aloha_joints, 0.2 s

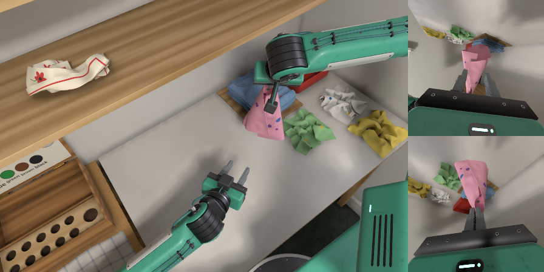R joints 148 26 -113 104 110 -95 105, 528 -149 381, 40 -33 -85, 64 76 1, 3. L joints 71 52 -66 144 47 -42 44, 442 25 212, 47 -84 -29, 87 49 -1, 41. Torso joints 473. Base. Camera 134 279 938, 52 -26 -81, -53 -84 -7
[1.239, 0.916, -1.148, 2.514, 0.828, -0.732, 0.763, 0.37, 2.577, 0.461, -1.974, 1.812, 1.912, -1.661, 1.829, 0.02, 0.473, 0.000, 0.000, 0.000]

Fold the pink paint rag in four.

[1.235, 0.869, -1.150, 2.512, 0.794, -0.767, 0.783, 0.37, 2.583, 0.447, -1.991, 1.795, 1.944, -1.699, 1.911, 0.00, 0.473, 0.000, 0.000, 0.001]
